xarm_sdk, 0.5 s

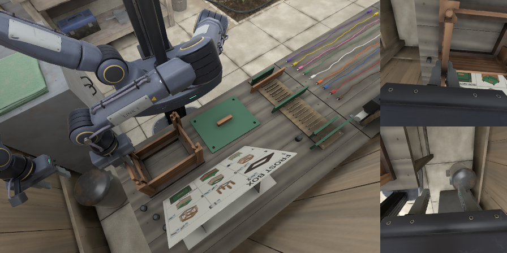R 340 -500 200, 0 0 -100, 17 -99 0, 56. L 387 -266 200, 14 3 -99, -16 99 0, 8. Base. Camera 646 -93 777, -46 11 -88, 39 92 -9
right.set_servo_cartesian([340.4, -500.3, 200.3, -180.0, 0.0, 9.8])
right.set_gripper_position(435)
left.set_servo_cartesian([387.1, -266.3, 199.9, 179.8, 8.3, -170.6])
left.set_gripper_position(66)
base.move(0.0, 0.0, 0.0)

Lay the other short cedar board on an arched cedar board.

right.set_servo_cartesian([340.5, -500.4, 200.3, -180.1, 0.0, 9.8])
left.set_servo_cartesian([387.5, -266.1, 191.0, 179.9, 8.3, -170.6])
left.set_gripper_position(4)
base.move(-0.2, 0.0, 0.0)
